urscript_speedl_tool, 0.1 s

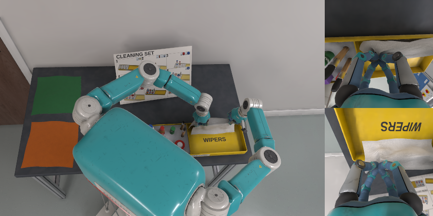R 466 1264 641, -15 98 12, -76 -19 62, 0, tips 0 -9 120, 6 0 118, 0 4 118, -7 0 119. L 298 1266 621, 13 99 0, 64 -9 77, 3, tips 0 9 120, 10 0 120, 0 -8 120, -5 0 118. Base. Camera 2167, 7 87 48, 100 -8 0

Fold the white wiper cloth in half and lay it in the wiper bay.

speedl(in_tool([0.022, -0.006, -0.088, 0.00, 0.00, 0.00]), a=5) # right
rq_move(255) # right
set_thumb([0.000, 0.000, 0.000]) # right
set_index([0.000, 0.000, 0.000]) # right
set_middle([0.000, 0.000, 0.000]) # right
set_ring([0.000, 0.000, 0.000]) # right
speedl(in_tool([-0.026, -0.016, -0.076, 0.06, -0.01, 0.00]), a=5) # left
rq_move(255) # left
set_thumb([0.000, 0.000, 0.000]) # left
set_index([0.000, 0.000, 0.000]) # left
set_middle([0.000, 0.000, 0.000]) # left
set_ring([0.000, 0.000, 0.000]) # left
set_base([0.000, 0.000, 0.00])
